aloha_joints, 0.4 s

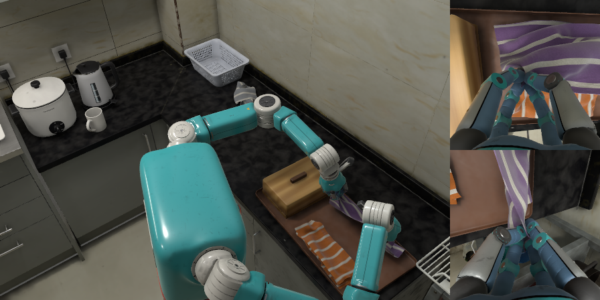R joints 61 41 -28 99 55 -97 78, 583 -204 173, 45 17 -88, 79 -53 30, 0, tips 0 -2 123, 8 0 128, 0 6 128, -7 0 128. L joints 96 27 -75 87 -104 86 50, 523 11 146, 32 0 -95, 83 -49 28, 1, tips 0 7 123, 9 0 124, 0 -8 124, -7 0 124. Torso joints 330. Base. Camera -28 -786 1259, 15 71 -69, 96 -27 -7
[1.681, 0.471, -1.302, 1.511, -1.812, 1.494, 0.881, 0.01, 0.000, 0.007, 0.123, 0.009, 0.000, 0.124, 0.000, -0.008, 0.124, -0.007, 0.000, 0.124, 1.066, 0.720, -0.488, 1.723, 0.964, -1.690, 1.363, 0.00, 0.000, -0.002, 0.123, 0.008, 0.000, 0.128, 0.000, 0.006, 0.128, -0.007, 0.000, 0.128, 0.330, 0.000, 0.000, 0.000]

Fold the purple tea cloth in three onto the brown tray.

[1.679, 0.468, -1.305, 1.517, -1.807, 1.499, 0.880, 0.00, 0.000, -0.027, 0.092, -0.035, 0.000, 0.073, 0.000, 0.036, 0.072, 0.034, 0.000, 0.074, 1.055, 0.724, -0.485, 1.737, 0.968, -1.697, 1.369, 0.00, 0.000, 0.032, 0.090, -0.047, 0.000, 0.066, 0.000, -0.049, 0.064, 0.048, 0.000, 0.064, 0.330, 0.000, 0.000, 0.000]
